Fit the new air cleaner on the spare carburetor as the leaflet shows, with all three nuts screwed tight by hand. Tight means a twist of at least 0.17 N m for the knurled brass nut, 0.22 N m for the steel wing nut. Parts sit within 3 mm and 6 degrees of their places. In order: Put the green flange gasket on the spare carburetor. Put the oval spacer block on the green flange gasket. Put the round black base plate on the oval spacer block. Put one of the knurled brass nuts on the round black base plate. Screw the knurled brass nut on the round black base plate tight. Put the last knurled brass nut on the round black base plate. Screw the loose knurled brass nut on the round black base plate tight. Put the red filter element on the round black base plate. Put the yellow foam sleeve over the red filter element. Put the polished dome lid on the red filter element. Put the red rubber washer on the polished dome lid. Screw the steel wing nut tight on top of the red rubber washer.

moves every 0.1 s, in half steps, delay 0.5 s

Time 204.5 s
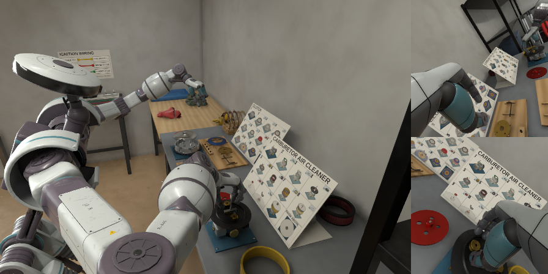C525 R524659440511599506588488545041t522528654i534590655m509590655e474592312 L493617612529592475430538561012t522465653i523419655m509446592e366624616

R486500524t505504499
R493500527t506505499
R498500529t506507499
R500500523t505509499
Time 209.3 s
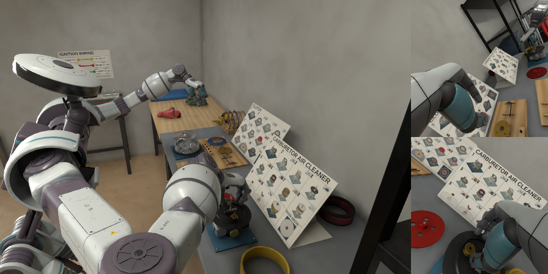C525 R527660441510599505588489546045t520524653i534590655m509590655e475592313 L493618613529593475430538561012t522465653i523419655m509446592e366624616

R498498529t506507500
R500500523t505509500
R486500504t503509500
R473500481t501506499
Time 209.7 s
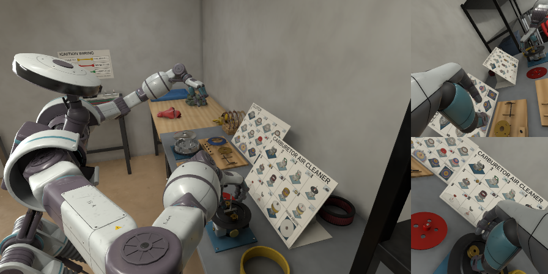C525 R524660444510599505588488546046t518523653i534590655m509590655e478591316 L493617612529593475430538561012t522465653i523419655m509446592e366624616

R488500459t498499500
R517500449t497496500
R536500470
R539500500e507494505
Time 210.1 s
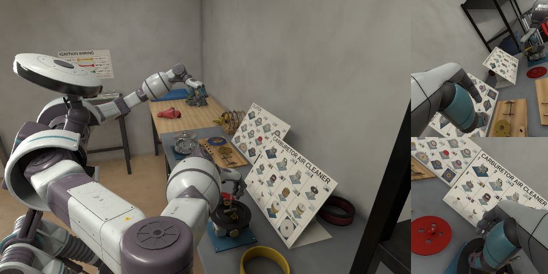C525 R522660448510599505588489546040t524529654i534590655m509590655e481590319 L493618613529593475430538560012t522465653i523419655m509446592e366624616

R521502513e513490515
R498500513
R485500513
R482500517t503504500
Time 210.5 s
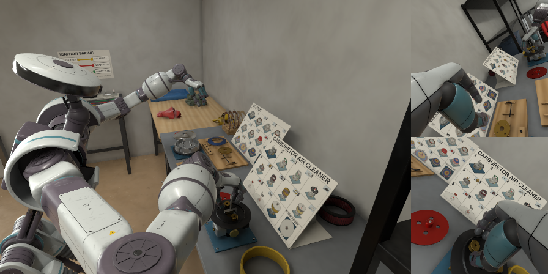C525 R524660440511599506588488545041t522528653i534590655m509590655e474592312 L493617612529592475430538561012t522465653i523419655m509446592e366624616

R486500524t505504500
R494502529t506505500
R498500529t507507499
R500500523t506509499
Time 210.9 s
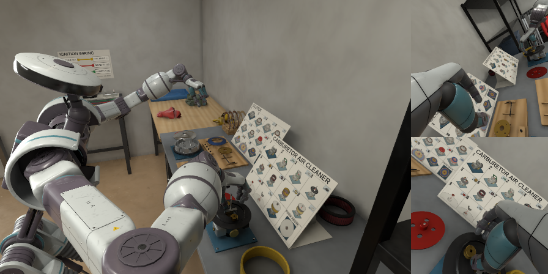C525 R525660442510599505588488546045t518524653i534590655m509590655e476591314 L493618613529593475430538561012t522465653i523419655m509446592e366624616

R484500505t505510499
R471498487t508513499
R487498466t509510499e468504465
R514498453t503502500e462506458
